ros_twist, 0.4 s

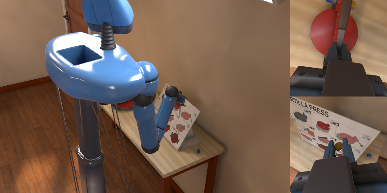R 519 -12 311, 63 32 -71, 45 -89 0, 21. L 455 583 116, 42 -10 -90, 1 -99 11, 13. Base. Camera -676 -1255 1375, 51 69 -51, 81 -59 1

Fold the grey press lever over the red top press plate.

right_twist: {linear: {x: 0.000, y: 0.000, z: 0.000}, angular: {x: 0.00, y: 0.00, z: 0.00}}
right_gripper: {position: 0.000}
left_twist: {linear: {x: -0.015, y: 0.002, z: -0.037}, angular: {x: -0.17, y: 0.02, z: -0.02}}
left_gripper: {position: 0.000}
cmd_vel: {linear: {x: 0.000, y: 0.000}, angular: {z: 0.000}}
